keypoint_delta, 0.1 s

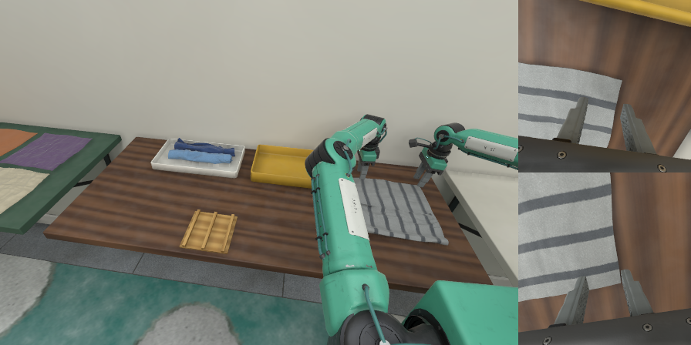R 649 651 806, -9 100 2, 16 0 99, 41. L 431 650 841, 9 100 0, 11 -1 99, 41. Base. Camera 698, 2 62 78, 100 -4 0

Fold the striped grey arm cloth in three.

R501503508500500500500499500 L501502508500500502500500502 B500500500
